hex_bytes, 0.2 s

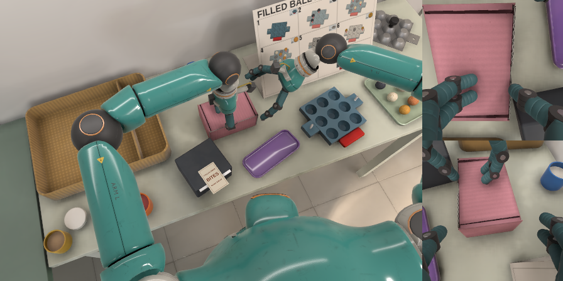R 105 789 482, -68 72 -10, -24 -9 97, 116, tips 0 -67 146, 12 66 147, -12 66 147. L 7 801 421, 0 100 2, 29 2 -96, 38, tips 0 29 145, 12 -27 146, -12 -27 146. Base. Camera 885, -4 92 40, 100 4 0

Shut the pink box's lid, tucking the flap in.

800800800800800800141800800800800800800800800800800800800800800800B0A8008008008007F47F9800800800800800800
